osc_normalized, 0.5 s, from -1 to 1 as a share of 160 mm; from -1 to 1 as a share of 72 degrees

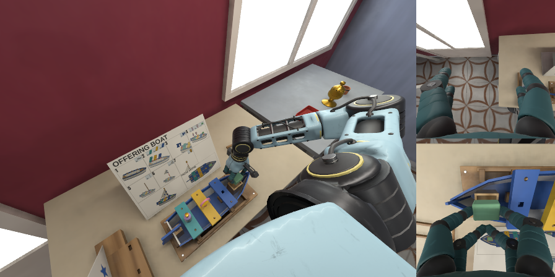R 316 -329 140, -1 -1 -100, -4 100 -1, 37, tips 19 -26 130, 19 28 131, -19 5 130, -19 -4 130. L 402 449 496, 44 13 -89, 3 -99 -13, 112, tips 19 66 131, 19 -66 131, -19 -66 131, -19 66 131. Base. Camera 116 -45 756, 52 -38 -76, -59 -81 0

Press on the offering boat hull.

[0.001, 0.006, -0.090, 0.000, 0.000, 0.000, 0.60, 0.000, 0.000, 0.000, 0.000, 0.000, 0.000, 0.000, 0.000, 0.000, 0.000, 0.000, 0.000, -0.002, -0.001, 0.001, 0.000, 0.000, 0.000, -1.00, 0.000, 0.000, 0.000, 0.000, 0.000, 0.000, 0.000, 0.000, 0.000, 0.000, 0.000, 0.000, 0.000, 0.000, 0.000]
